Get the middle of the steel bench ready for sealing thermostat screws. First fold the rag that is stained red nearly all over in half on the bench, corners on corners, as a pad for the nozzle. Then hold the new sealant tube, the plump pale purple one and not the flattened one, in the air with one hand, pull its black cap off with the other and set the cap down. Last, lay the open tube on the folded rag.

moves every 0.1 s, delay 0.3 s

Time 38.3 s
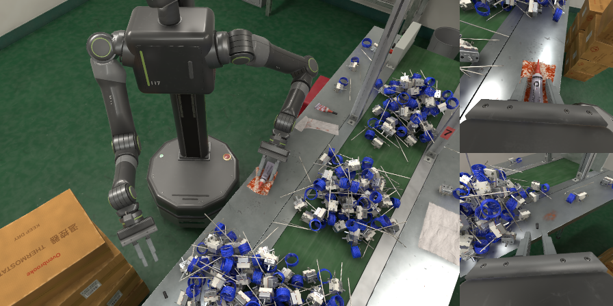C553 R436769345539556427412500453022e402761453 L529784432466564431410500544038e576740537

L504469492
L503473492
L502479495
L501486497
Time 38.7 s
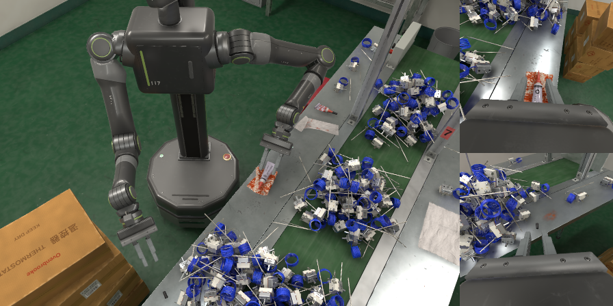C553 R436769345539556427412500453022e401761453 L530771429466564431410500544038e588717526

L501492500
L500496501
hold
hold
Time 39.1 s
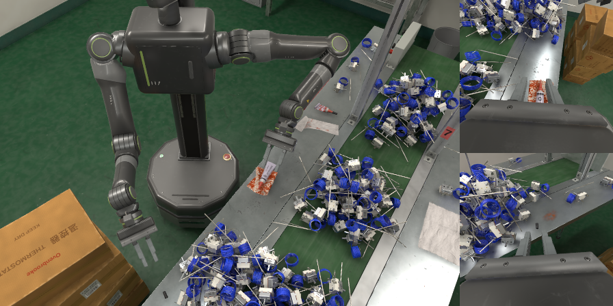C553 R436769345539556427412500453022e401761453 L531763427466564431410500544038e592704520

hold
hold
hold
L500498502
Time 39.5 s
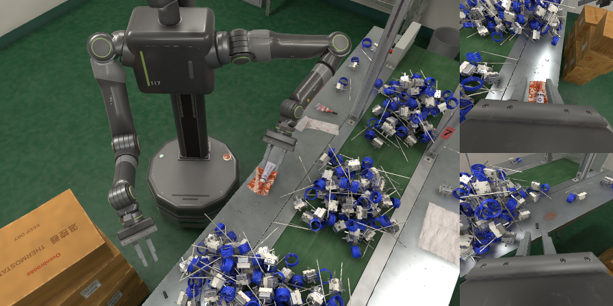C553 R436769345539556427412500453022e401761453 L531763427466564431410500544038e592704520

hold
L500498502
hold
hold
hold
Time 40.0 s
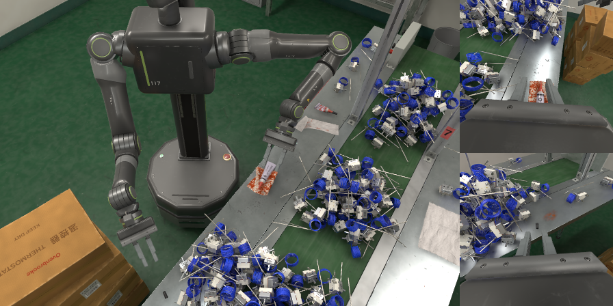C553 R436769345539556427412500453022e401761453 L532763427466564431410500544038e592703520

hold
hold
hold
hold
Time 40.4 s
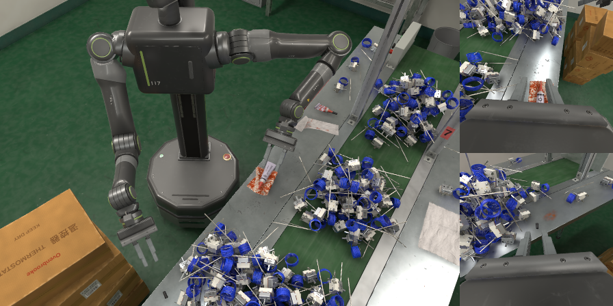C553 R436769345539556427412500453022e402761453 L532763427466564431410500544038e592703520

hold
hold
hold
hold
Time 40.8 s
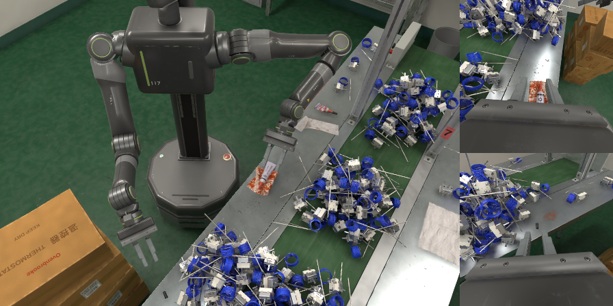C553 R436769345539556427412500453022e402761453 L532763427466564431410500544038e592703520

done
